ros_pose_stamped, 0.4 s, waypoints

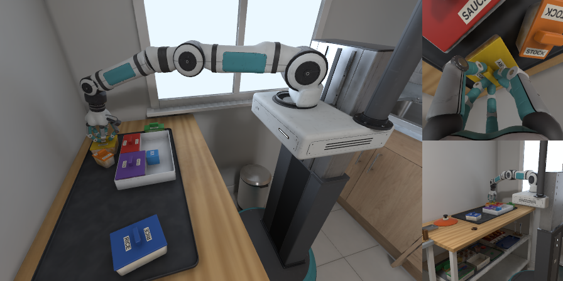R 801 -281 953, 16 -6 -98, 98 7 16, 27, tips 0 -31 145, 13 -2 145, 13 12 144, -11 11 144, -11 -2 146. Base. Camera 476 544 1428, -18 -82 -55, -98 21 1
pose: {position: {x: 0.8011, y: -0.2814, z: 0.9527}, orientation: {x: 0.682, y: 0.726, z: 0.036, w: 0.080}}
gripper: {position: 0.0271}
thumb: {thumb_x: 0.0000, thumb_y: -0.0309, thumb_z: 0.1446}
index: {index_x: 0.0132, index_y: -0.0021, index_z: 0.1450}
middle: {middle_x: 0.0133, middle_y: 0.0121, middle_z: 0.1435}
ring: {ring_x: -0.0113, ring_y: 0.0111, ring_z: 0.1440}
little: {little_x: -0.0107, little_y: -0.0017, little_z: 0.1457}
base: {forward: 0.0000, left: 0.0000, turn_left: 0.000}

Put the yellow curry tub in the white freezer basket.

pose: {position: {x: 0.8009, y: -0.2812, z: 0.9550}, orientation: {x: 0.681, y: 0.727, z: 0.036, w: 0.077}}
gripper: {position: 0.0121}
thumb: {thumb_x: 0.0000, thumb_y: -0.0263, thumb_z: 0.1427}
index: {index_x: -0.0013, index_y: -0.0016, index_z: 0.1370}
middle: {middle_x: 0.0032, middle_y: 0.0114, middle_z: 0.1406}
ring: {ring_x: -0.0022, ring_y: 0.0072, ring_z: 0.1391}
little: {little_x: 0.0043, little_y: -0.0012, little_z: 0.1367}
base: {forward: 0.0002, left: -0.0004, turn_left: 0.000}
